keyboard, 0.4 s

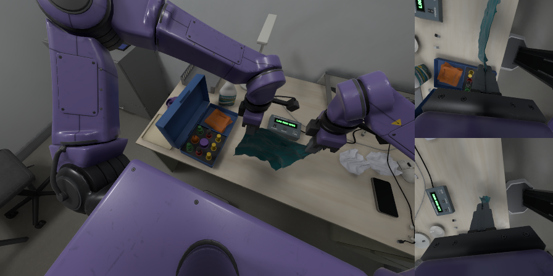R 331 402 177, 17 98 -8, -39 0 -92, 2. L 152 416 253, 13 99 -6, -39 0 -92, 6. Base. Head 25 62. Camera 697, 0 88 47, 100 0 0

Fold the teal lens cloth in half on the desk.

R> x1 L> x5
